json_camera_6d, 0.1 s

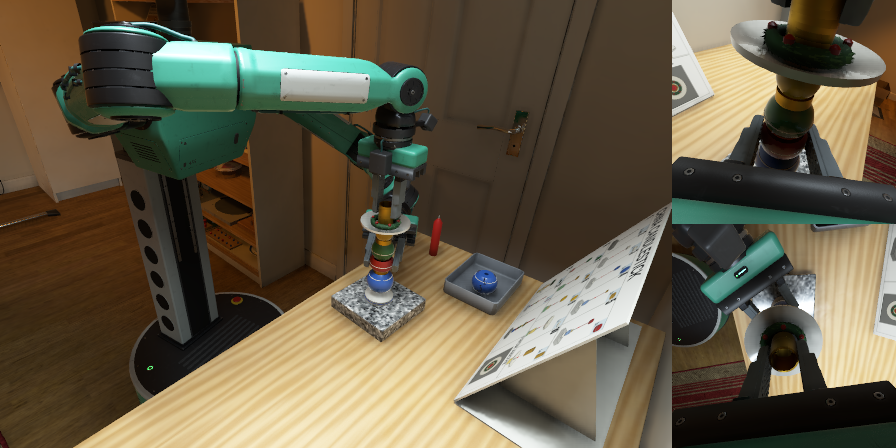R 92 -29 702, -2 88 47, 78 31 -54, 28. L 89 74 756, -27 69 -67, -96 -15 23, 45. Base. Camera 541, 2 -88 -48
{"right": {"position": [0.092, -0.029, 0.702], "rotation": [0.622, -0.360, 0.696, 0.783, 0.309, -0.540], "gripper": 0.028}, "left": {"position": [0.089, 0.074, 0.756], "rotation": [-0.056, -0.706, -0.706, -0.962, -0.151, 0.228], "gripper": 0.045}, "base": [0.000, 0.000, 0.000]}

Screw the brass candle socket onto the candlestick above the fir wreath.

{"right": {"position": [0.091, -0.027, 0.703], "rotation": [0.573, -0.378, 0.728, 0.819, 0.298, -0.490], "gripper": 0.050}, "left": {"position": [0.088, 0.074, 0.757], "rotation": [-0.064, -0.704, -0.707, -0.962, -0.145, 0.231], "gripper": 0.066}, "base": [0.000, 0.000, 0.000]}
